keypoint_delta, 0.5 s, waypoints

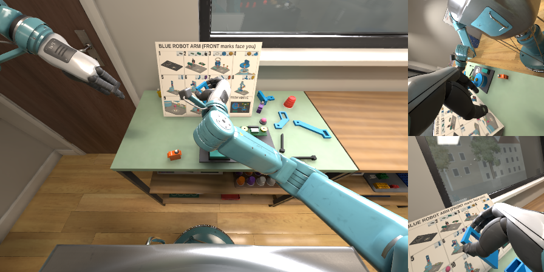R 5 269 397, -47 40 79, 78 -22 58, 34, tips 15 16 125, 24 65 125, 6 65 125. L -250 229 314, 15 94 31, -93 3 36, 21, tips 15 -22 124, 15 -72 126, 7 -44 74. Base. Camera 1275, 0 80 59, 100 0 0

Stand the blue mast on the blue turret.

R516504459583444569576477515t502531492i498485495m499485494 L500500500496501502504501498t500500500i500501500m500500500 B500500500
